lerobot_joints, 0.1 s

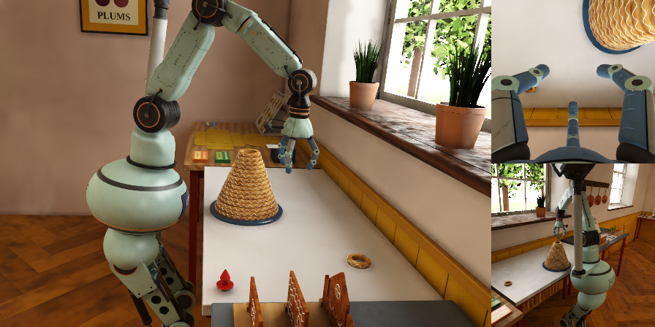R joints 23 16 108 4 50 -85, 408 -170 1020, -1 1 -100, 50 87 0, 79, tips 0 -48 147, 41 24 147, -41 24 146. Torso joints 289. Base. Camera 134 -1335 1359, 10 96 -28, 99 -9 5
{"j1.pos": 22.6, "j2.pos": 16.0, "j3.pos": 108.1, "j4.pos": 3.6, "j5.pos": 50.3, "j6.pos": -85.1, "grip.pos": 56, "thumb_x.pos": 0.0, "thumb_y.pos": -47.5, "thumb_z.pos": 146.8, "index_x.pos": 40.9, "index_y.pos": 23.8, "index_z.pos": 146.6, "middle_x.pos": -41.3, "middle_y.pos": 23.7, "middle_z.pos": 146.4, "t1.pos": 289.1, "forward.pos": 0.0, "left.pos": 0.0, "turn_left.pos": 0.0}

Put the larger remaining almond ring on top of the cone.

{"j1.pos": 25.1, "j2.pos": 23.3, "j3.pos": 101.3, "j4.pos": 3.7, "j5.pos": 49.4, "j6.pos": -87.5, "grip.pos": 55, "thumb_x.pos": 0.0, "thumb_y.pos": -48.5, "thumb_z.pos": 146.8, "index_x.pos": 40.6, "index_y.pos": 23.6, "index_z.pos": 146.6, "middle_x.pos": -40.6, "middle_y.pos": 24.1, "middle_z.pos": 146.3, "t1.pos": 289.0, "forward.pos": -0.1, "left.pos": -0.2, "turn_left.pos": 0.0}
